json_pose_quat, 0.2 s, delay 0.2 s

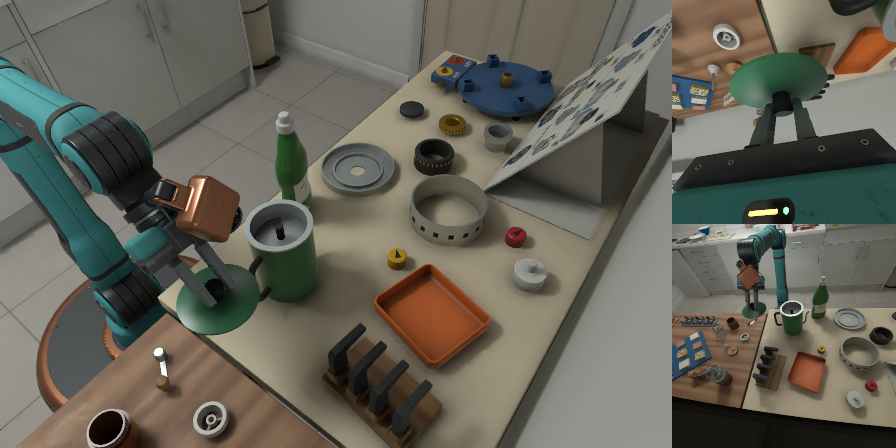R 566 -203 217, 61 -24 -75, 36 93 0, 25. Base. Camera 863 -502 765, -24 62 -74, 95 31 -5
{"arm": {"position": [0.566, -0.203, 0.217], "rotation": [0.346, 0.174, 0.920, -0.065], "gripper": 0.025}, "base": [0.000, 0.000, 0.000]}

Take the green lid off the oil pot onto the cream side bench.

{"arm": {"position": [0.587, -0.221, 0.127], "rotation": [0.347, 0.143, 0.925, -0.053], "gripper": 0.021}}
